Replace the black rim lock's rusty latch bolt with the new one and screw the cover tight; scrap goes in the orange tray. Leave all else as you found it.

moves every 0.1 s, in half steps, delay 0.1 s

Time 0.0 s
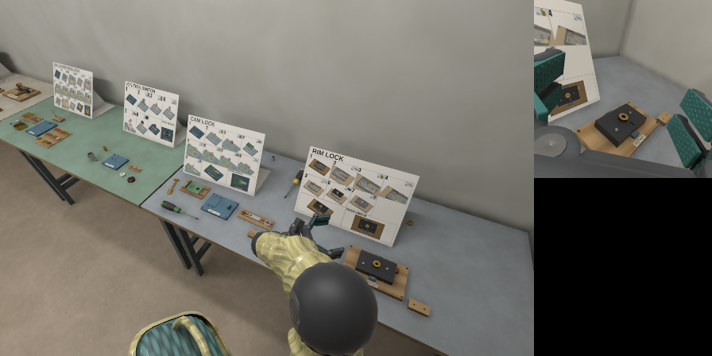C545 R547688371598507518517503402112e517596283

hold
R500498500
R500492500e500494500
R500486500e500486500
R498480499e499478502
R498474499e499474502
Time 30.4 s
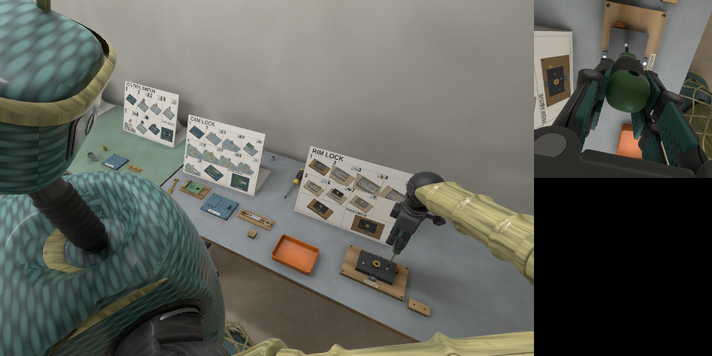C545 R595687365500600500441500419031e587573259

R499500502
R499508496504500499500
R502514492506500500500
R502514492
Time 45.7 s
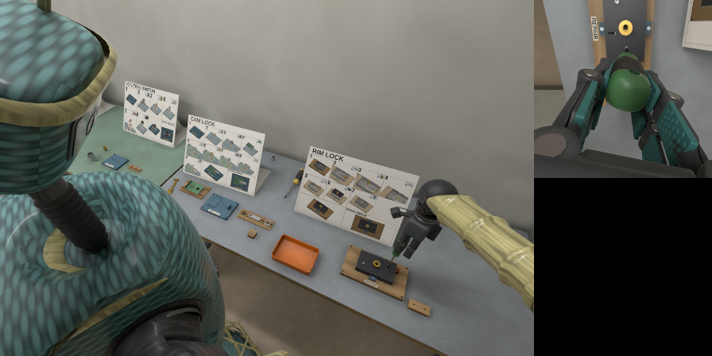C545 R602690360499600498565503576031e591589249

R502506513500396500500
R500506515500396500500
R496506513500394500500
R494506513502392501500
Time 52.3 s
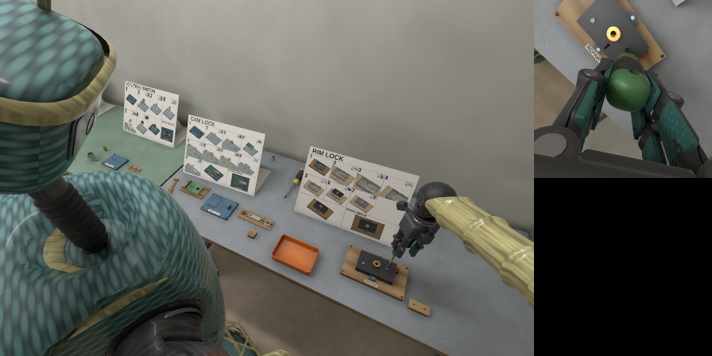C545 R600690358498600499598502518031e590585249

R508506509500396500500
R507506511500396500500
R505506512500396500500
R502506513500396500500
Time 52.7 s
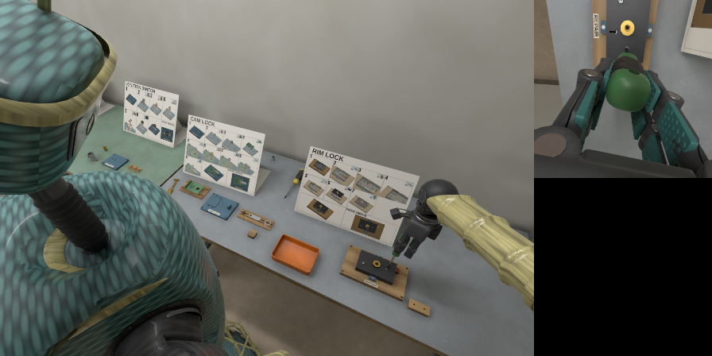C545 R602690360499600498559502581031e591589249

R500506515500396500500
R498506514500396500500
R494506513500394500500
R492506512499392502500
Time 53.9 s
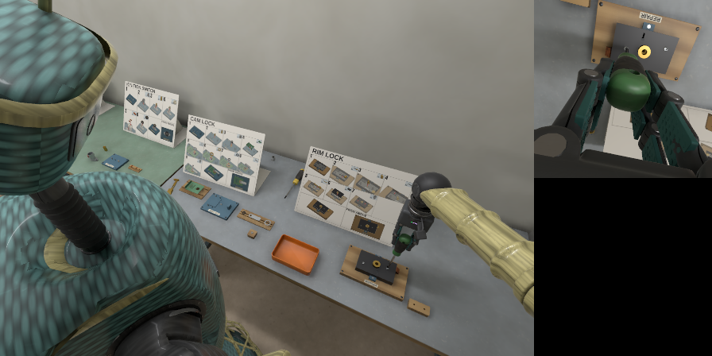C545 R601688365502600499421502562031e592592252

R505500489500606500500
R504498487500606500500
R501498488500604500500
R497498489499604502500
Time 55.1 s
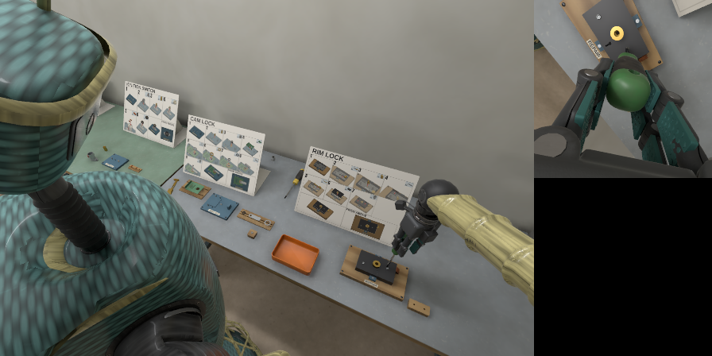C545 R599688359497600500599503514031e590583248

R489500503500598500500
R488500507500598500500
R488500507500600500500
R489498509500600500500
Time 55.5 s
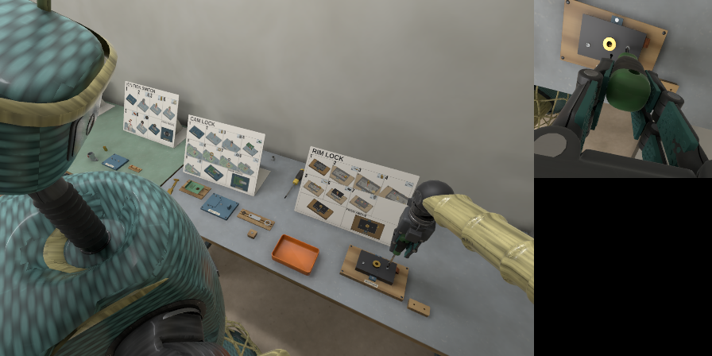C545 R596689359498600501583502444031e589580250

R491498510500600500500
R494498513500598500500e495480517
R498498514500598500500
R499500512500598500500
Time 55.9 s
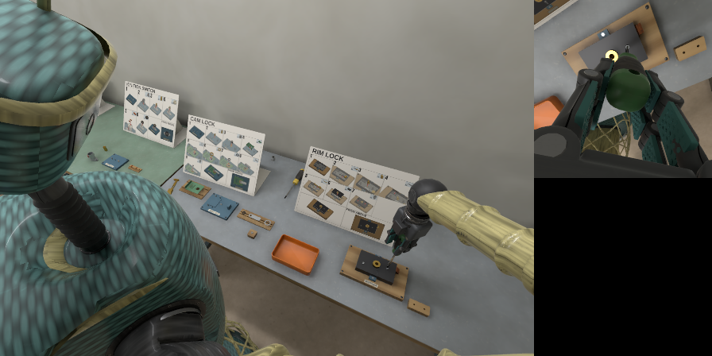C545 R595688361500600502522502403031e588575254

R500498513500602500500
R502498513500598500500e486464533
R502498509500564500500e488468528
hold
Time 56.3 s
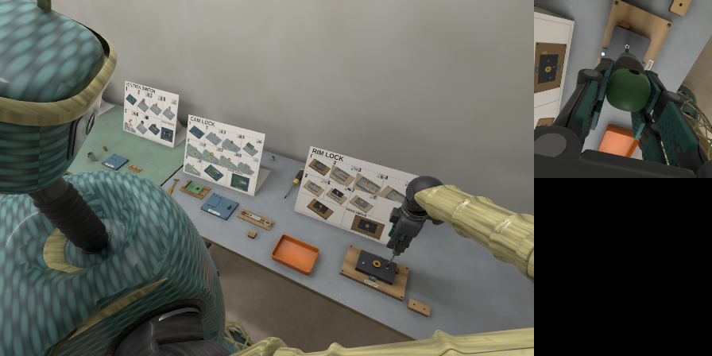C545 R595689364501600502450502413031e585568260

R500498500500504500500
hold
hold
R501502498501500498500
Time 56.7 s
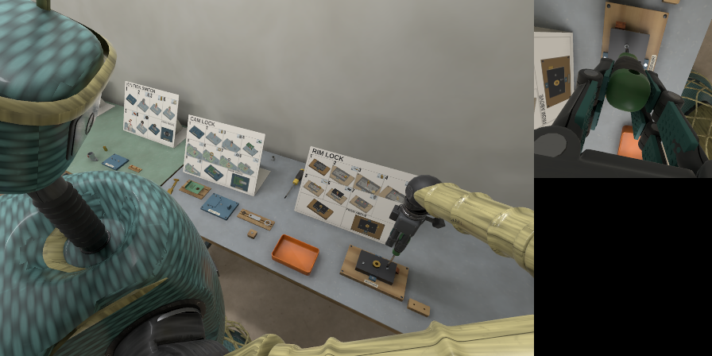C545 R595688364501600502441502419031e585566261

R503508497
R503510497
R501510498500496500500
R497508495500462500500e510526480
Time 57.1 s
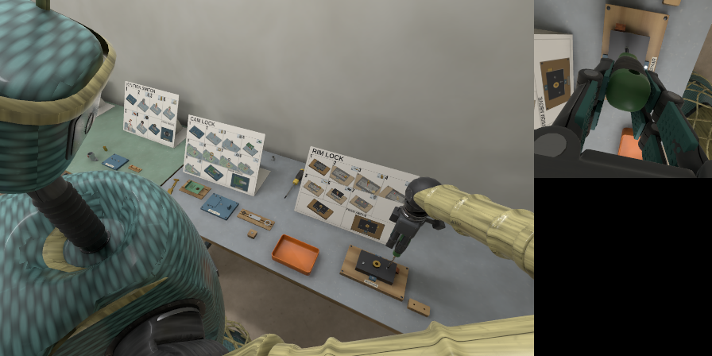C545 R596690364502600503441503419031e585567261

R497506491498422499500e515540469
R498506487500400500500
R500506485500398500500
R501506488500400500500
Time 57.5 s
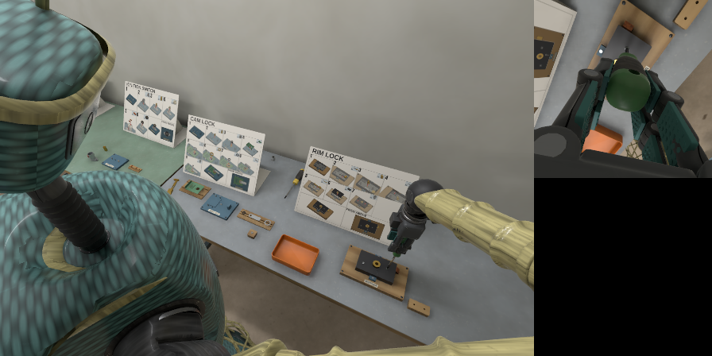C545 R595690362501600503485503401031e587573256

R503506488498400499500
R505506491498400499500
R509506490500400500500
R509506492500400500500
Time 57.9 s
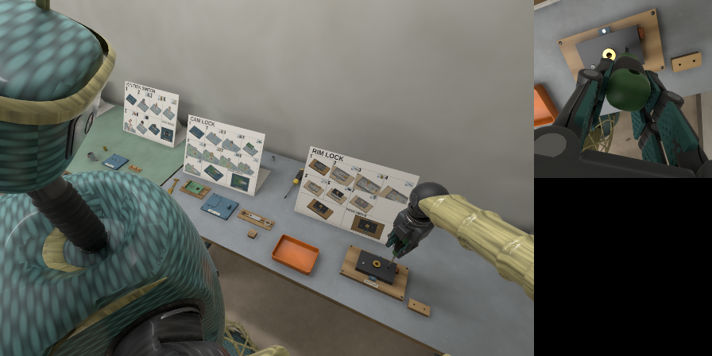C545 R596690360499600502556502417031e589578251

R510506495500400500500
R511506497500400500500
R511506499500400500500
R510506501500400500500
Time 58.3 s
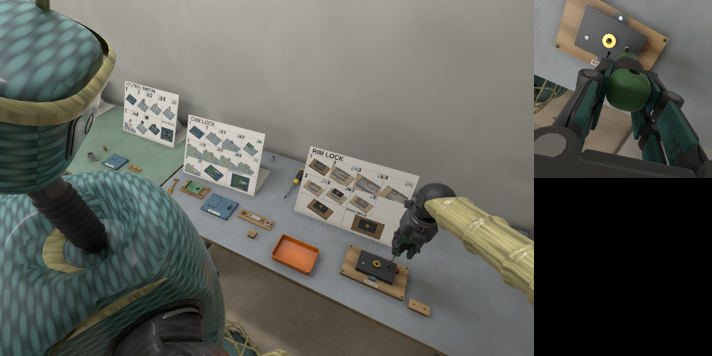C545 R598690358497600501597503477031e590582249

R512506503500398500500
R511506505500396500500
R508506509500396500500
R507506511500396500500
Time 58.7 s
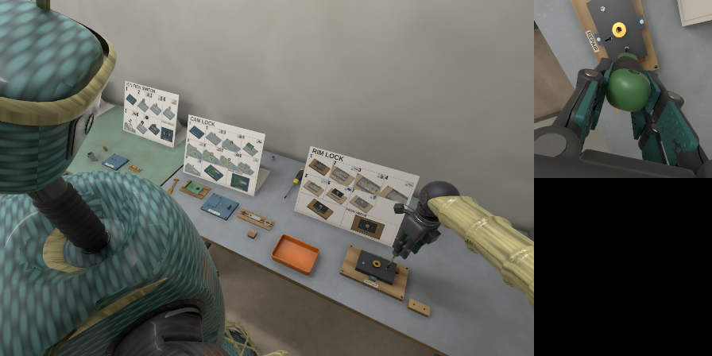C545 R601690359498600499587503550031e591586249

R505506512500396500500e506522508
R503506511500396500500
R500506513500394500500
R498506514500392500500
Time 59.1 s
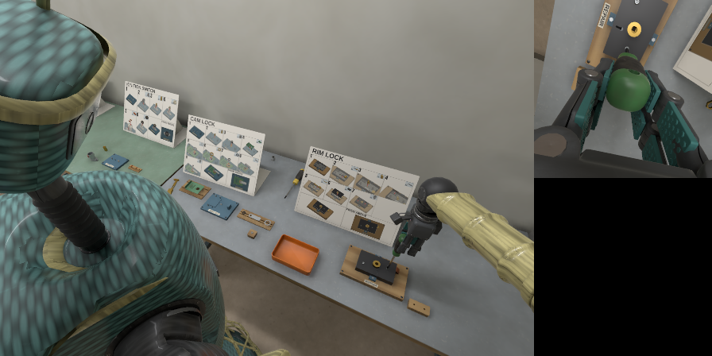C545 R603690361500600497528503596031e592589251

R496506513500392500500
R494506513500390500500
R491506510500390500500
R489506509500390500500
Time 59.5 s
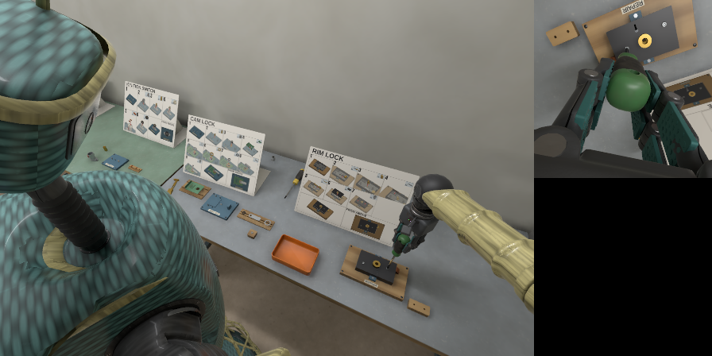C545 R602690364502600497450503586031e592591253

R490502505500410500500
R495492503500454500500
R501486498500506500500e499500496
R506488495499560502500e499496498
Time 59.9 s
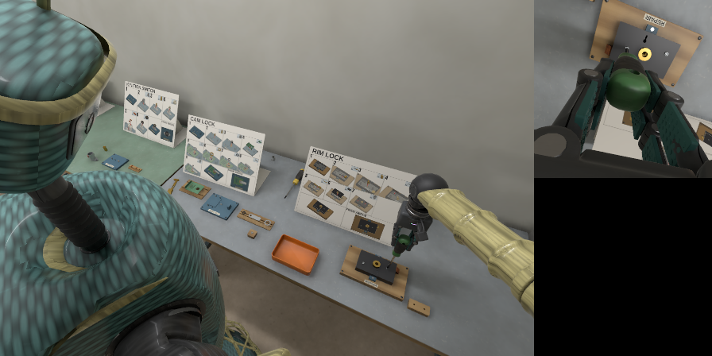C545 R600690365503600499410503543031e592592252

R508496494499596502500e499494498
R509498492500606500500
R505500489500606500500
R503498488500606500500
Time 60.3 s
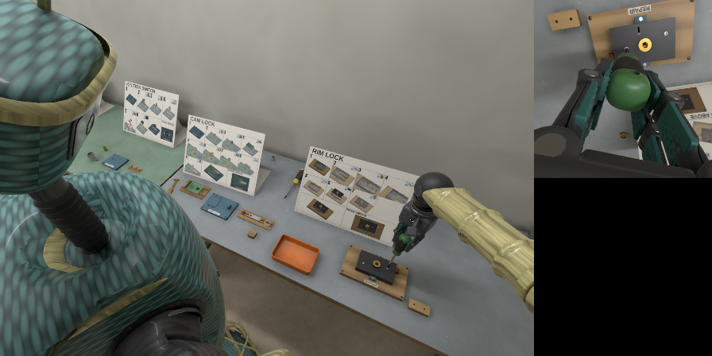C545 R602688364501600498450503586031e592590252

R501498488500604500500
R497500489499602502500
R495498488499604502500e497492489
R493498488500604500500e497492489
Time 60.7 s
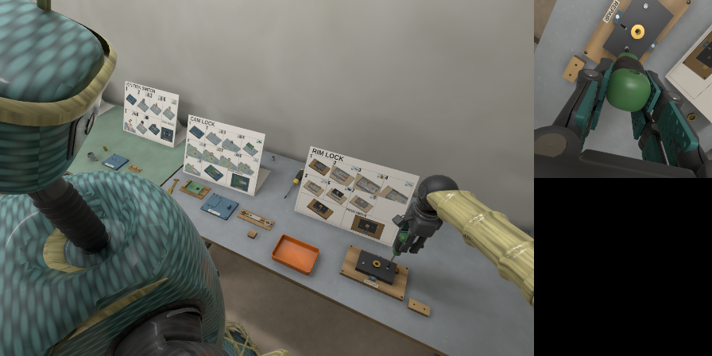C545 R602688361499600498525503597031e591588251

R491500489500604500500
R488500492499602502500
R487498496499600502500
R486498498500600500500
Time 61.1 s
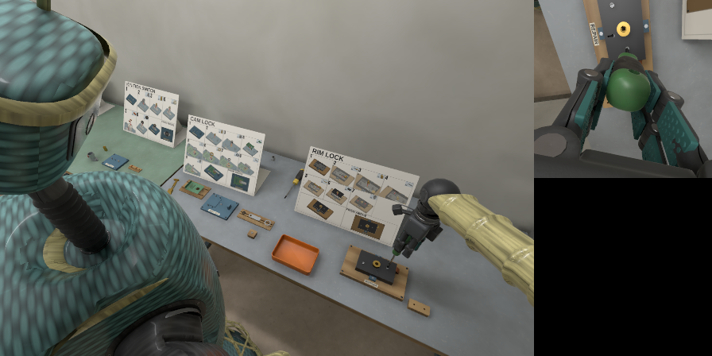C545 R601688359498600499586503551031e590585249

R486498498500598500500
R487498500499598502500e496486501
R486498504499600502500e496486505
R488500505500600500500e495482509
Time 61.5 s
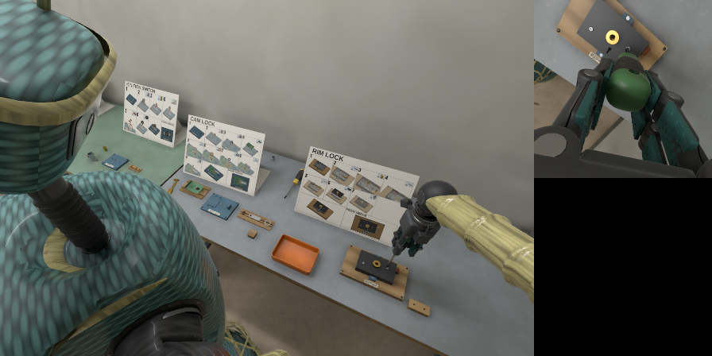C545 R598688358497600501598503480031e589581248

R489498507500598500500e495478511
R489498509500598500500e494478515
R491498510500600500500e492476519
R492498512500600500500e492474519
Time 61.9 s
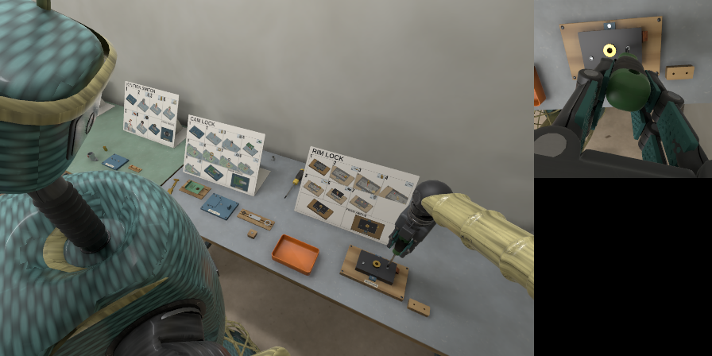C545 R596688360498600502558503419031e588577251

R496498513500598500500
R499500512500598500500
R500498513500600500500
R502498513500600500500
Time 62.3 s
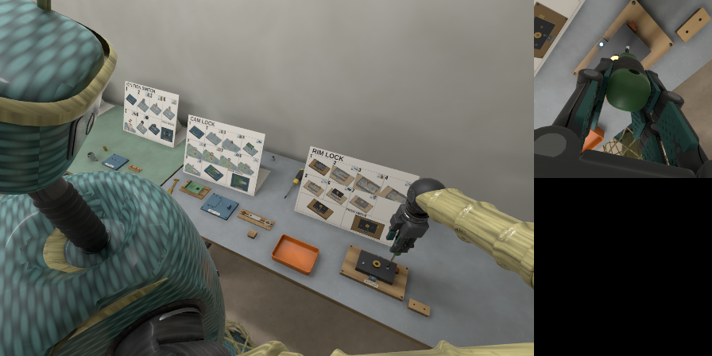C545 R595688362501600503488503401031e586571256

R502498509500568500500
R501498504500528500500
R498500499500506500500
hold
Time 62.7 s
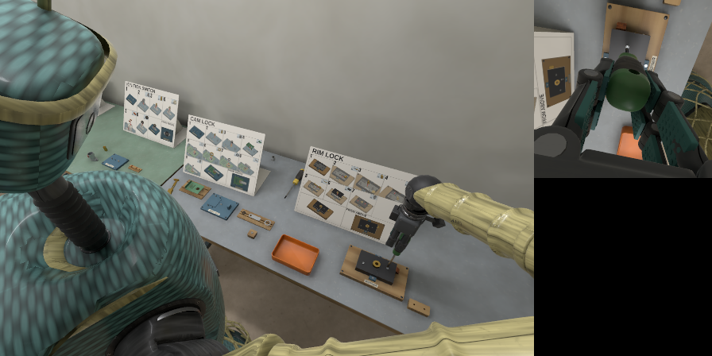C545 R595688364502600502442503419031e585567261

hold
R500502500
R502508499
R502510499
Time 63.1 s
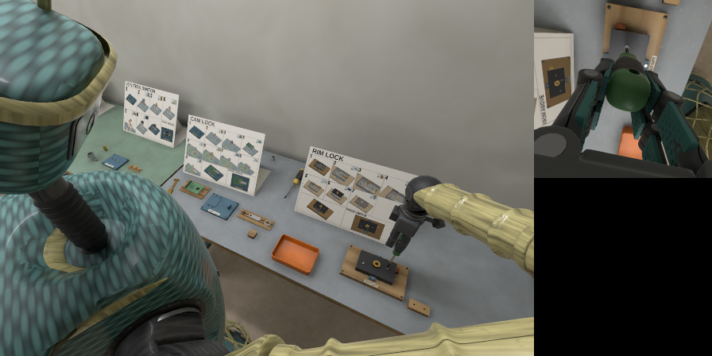C545 R595689364502600502441503419031e585567261

R500510500500498500500
R497508497498466499500
R494508492498426499500
R496508486500402500500
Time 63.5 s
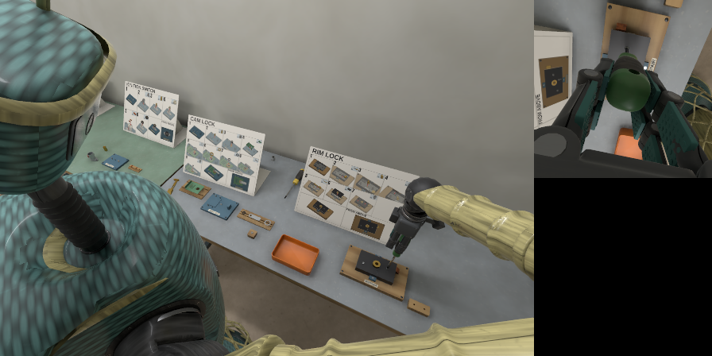C545 R595690364502600502450503414031e585568261

R501506484499398502500
R502506486499398502500e517552457
R503508488499400502500e517556463
R505506489499400502500
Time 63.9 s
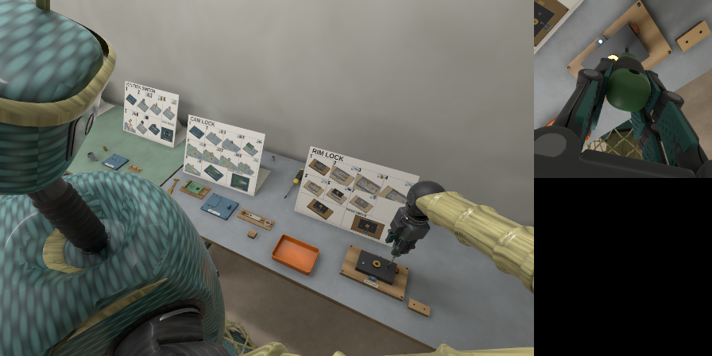C545 R595690361501600503521503402031e588575253

R507508490499402502500
R509508492500402500500
R510508495499400502500
R511508497499400502500
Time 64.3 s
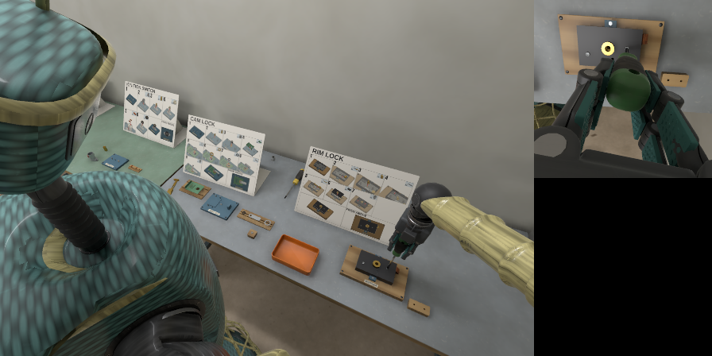C545 R596690359499600502575502434031e589581249

R511508499500400500500
R511508499500402500500
R512508503500400500500
R511506505500398500500
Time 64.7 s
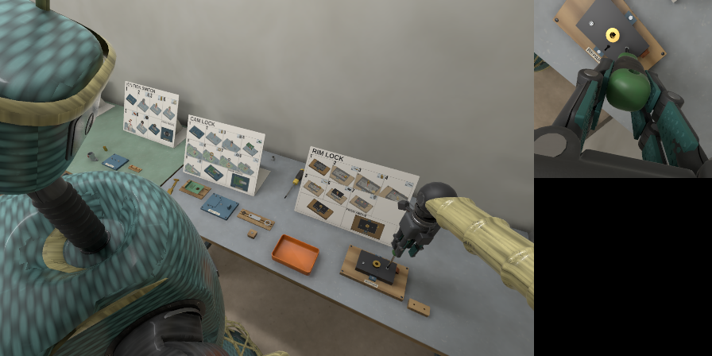C545 R599690358498600500599502511031e590585248

R510506509500396500500
R507506511500396500500
R505506512500396500500e506524508
R503506511500396500500
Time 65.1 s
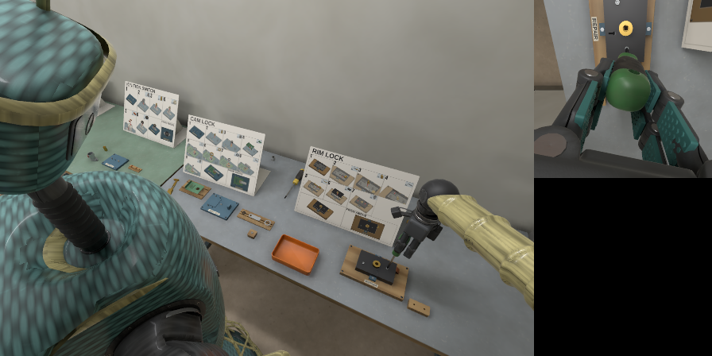C545 R602690360499600498564503576031e591588250

R502502509499418502500
R501494504499460502500
R494484500500504500500
R484474497500538500500
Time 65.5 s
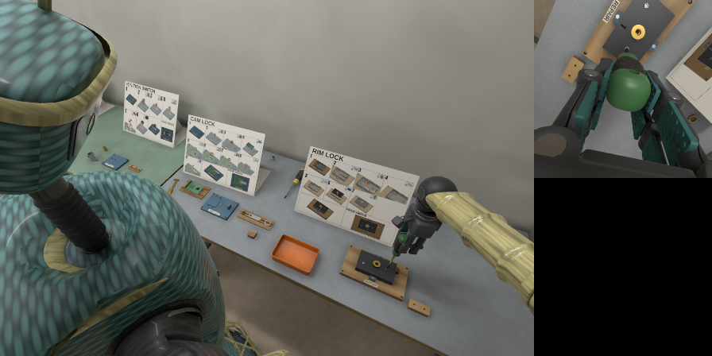C545 R603690361500600497515503599031e592590251

R474476496500562500500
R467484499502580501500
R461494499502590501500
R457500498500592500500
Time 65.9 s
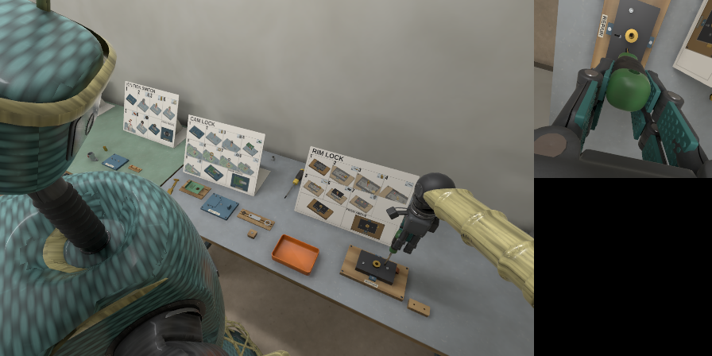C545 R598685361499600498554502584031e591586249

R456502500499592502500e497488503
R455502503499592502500e498488501
R455502505500592500500e496484505
R457502506500594500500
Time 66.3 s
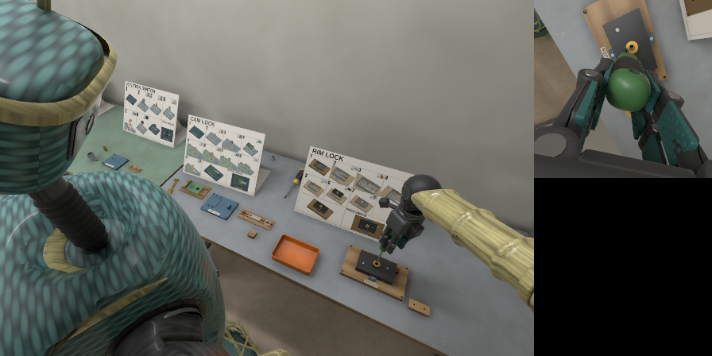C545 R588686361498600499595502530031e590582250

R456504508501594502500
R457502510501592502500
R461502511499584502500
R477500508499552502500
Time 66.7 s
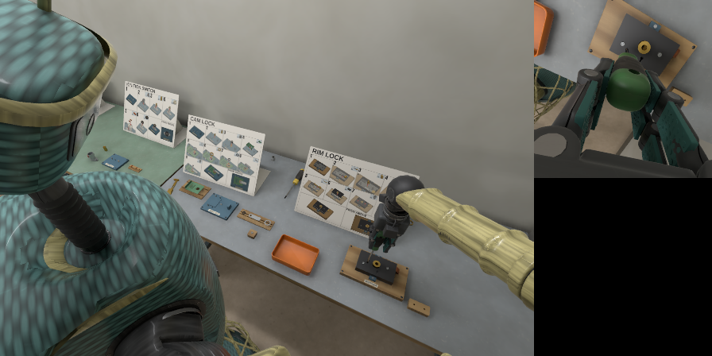C545 R579687363498600501592502462031e589578253

R491500503499520502500
R498500499
hold
hold
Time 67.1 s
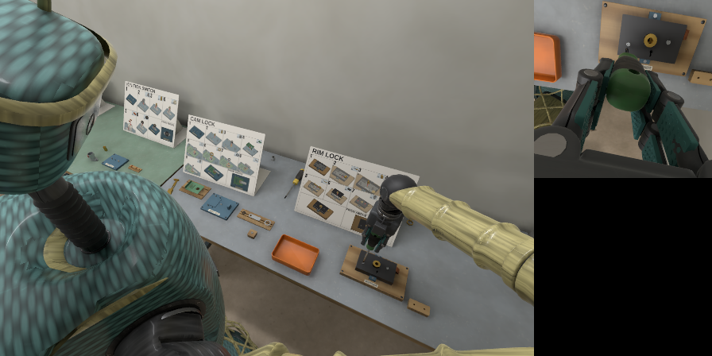C545 R576687364498600501581503441031e588576255

hold
R499498502
hold
hold
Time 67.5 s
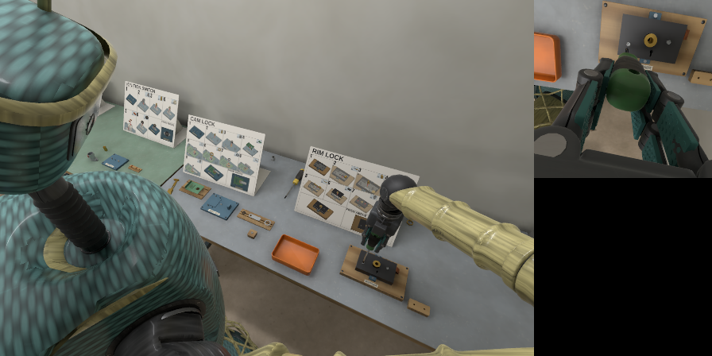C545 R576687364498600501581503441031e588576255

R499498502
hold
hold
R503506505
R506514508
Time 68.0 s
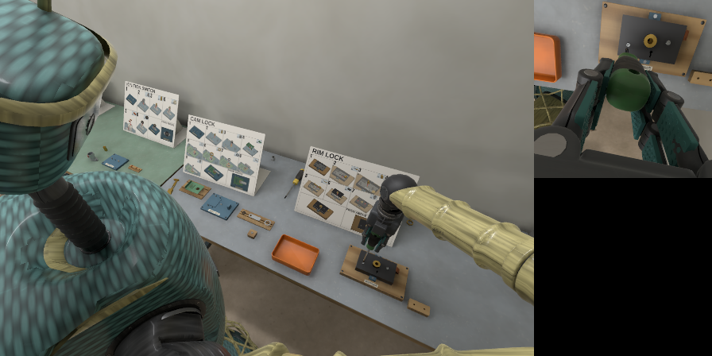C545 R576687364498600501581503441031e588576255

R505516506
R501512502
R500508500501500498500
R500508500501492498500
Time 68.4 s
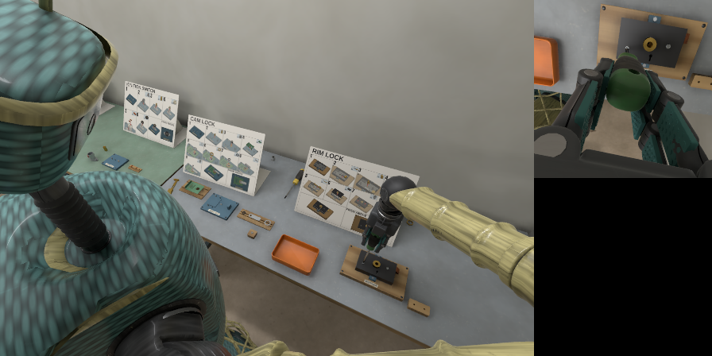C545 R577690365497600501581503441031e589578257

R504506499500458500500
R509504498500422500500
R511504497500406500500
R513504500502402499500e507526492
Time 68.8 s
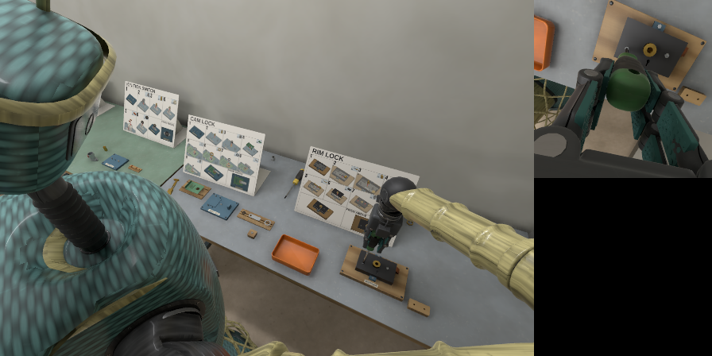C545 R578691365498600500594502467031e589579257

R512504501502400499500e507528496
R511504505501398498500
R510504509501398498500
R507504511501396498500
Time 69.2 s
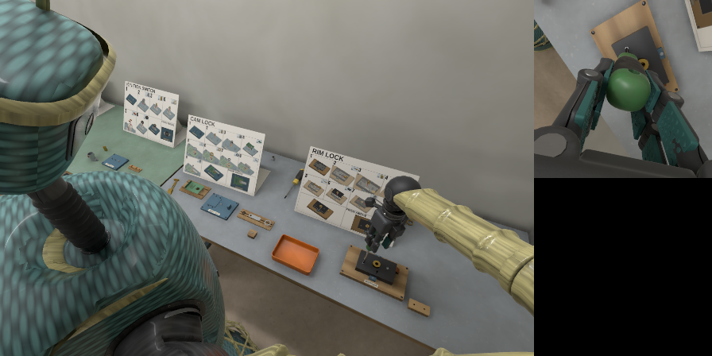C545 R581691365498600499592503540031e591584256

R507504511502396499500
R505504512502396501500
R502504513502394501500
R500504515502394499500
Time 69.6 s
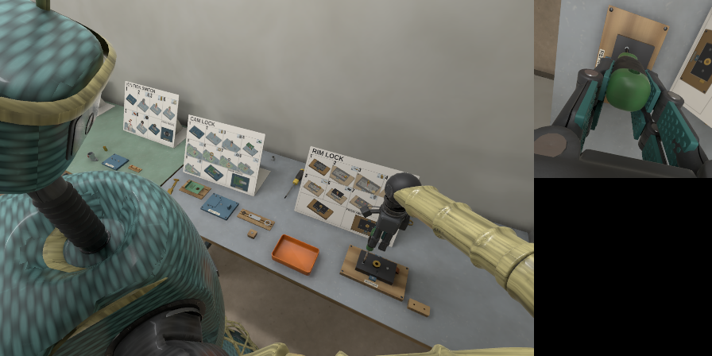C545 R583691367499600497538503592031e591586258

R496504513502392501500e505520506
R494504513500392500500e505520506
R492504512502392501500
R491504510502392501500
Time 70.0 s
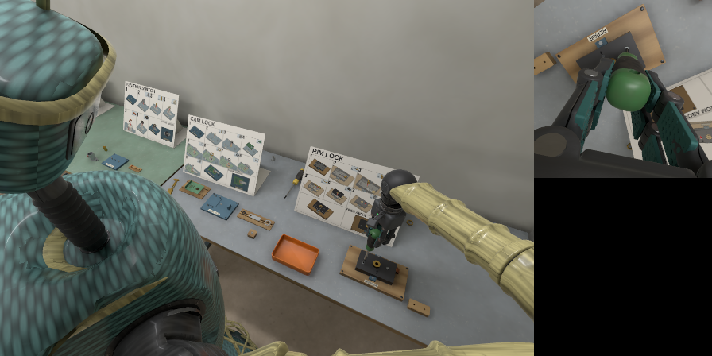C545 R582691370502600497460503592031e592589260

R489504509502392501500
R488504507500392500500
R488500505500408500500
R494490500502448501500
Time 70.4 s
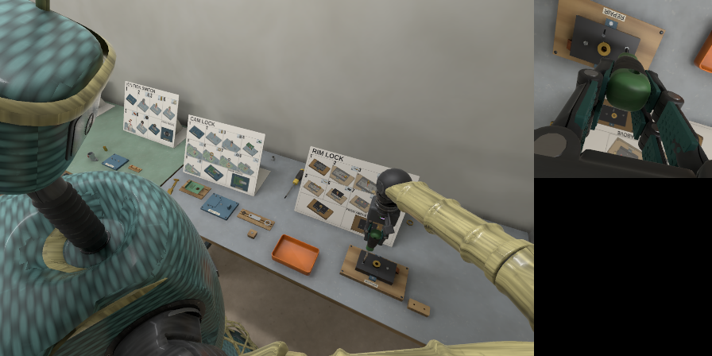C545 R580691372503600499406503534031e592590261

R500484500502500501500
R505486497500556500500e499496498
R509496497499594502500
R509500497499606502500
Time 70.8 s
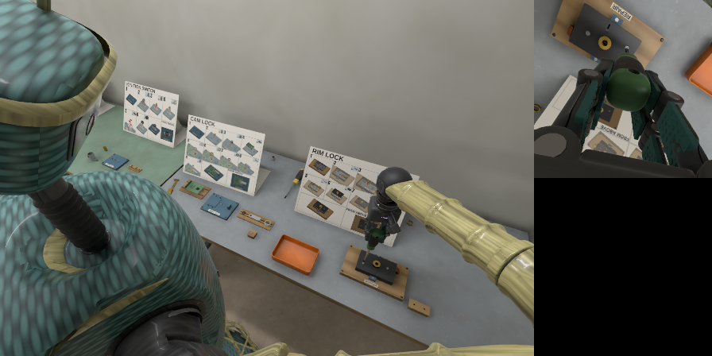C545 R580688371503600500405503531031e592590259

R511498493500606500500
R507498490500606500500
R505500489500608500500
R503498488500606500500e498494493
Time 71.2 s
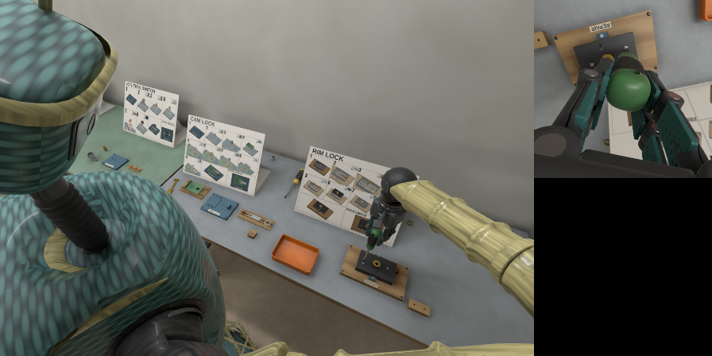C545 R582689370501600498456502590031e592587259

R499498489499604502500e498494491
R496500486499604502500e498494491
R495500488500604500500
R493500489500604500500
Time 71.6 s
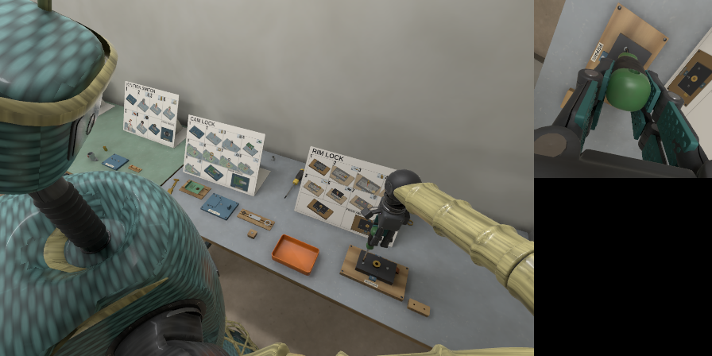C545 R582688367499600498533502594031e591585257

R490498491499604502500
R488498492499602502500
R487498494500602500500
R487498496500600500500e496488501
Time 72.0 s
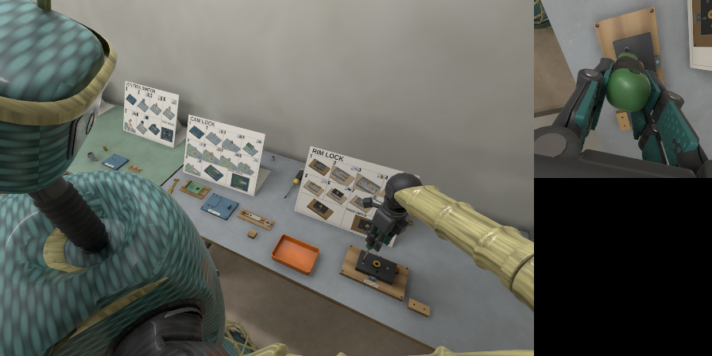C545 R581689365498600499590503544031e590582256

R487498500499598502500
R487500502499598502500
R486500504500600500500
R488498505500600500500
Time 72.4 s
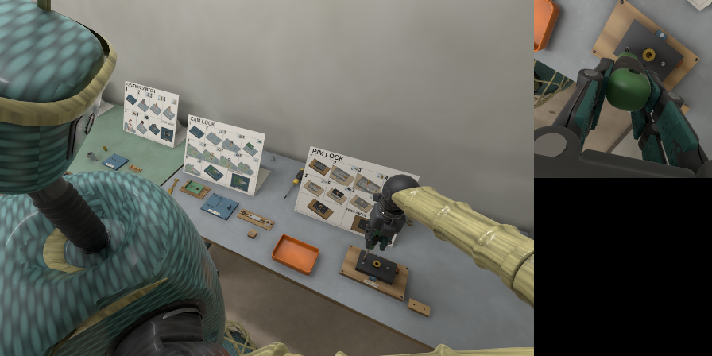C545 R578689365497600501596503471031e589578256

R489496507500598500500e494482515
R489498509500598500500
R492500512500600500500
R495500511500600500500
